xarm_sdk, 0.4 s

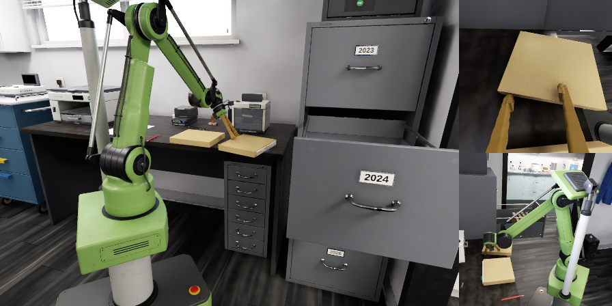R 615 241 792, 31 -50 -81, -65 -73 21, 96. Camera -34 -970 1171, 43 84 -32, 89 -45 0
arm.set_servo_cartesian([615.1, 240.8, 792.0, 165.5, -33.6, -33.6])
arm.set_gripper_position(850)

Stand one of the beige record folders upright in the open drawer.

arm.set_servo_cartesian([634.0, 231.5, 787.8, 166.7, -33.9, -52.4])
